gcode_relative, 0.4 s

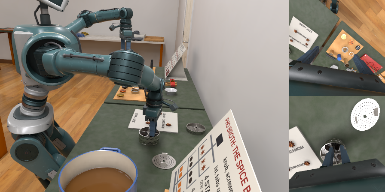R 420 -260 57, 0 -1 -100, -57 -82 1, 21. L 424 240 310, 0 0 -100, 0 100 0, 110. Base. Camera 100 -1020 531, 32 88 -36, 95 -32 4

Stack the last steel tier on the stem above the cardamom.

T1 G91 G1 X1.6 Y-0.9 Z8.0 A0.0 B0.0 C0.0 S21.6
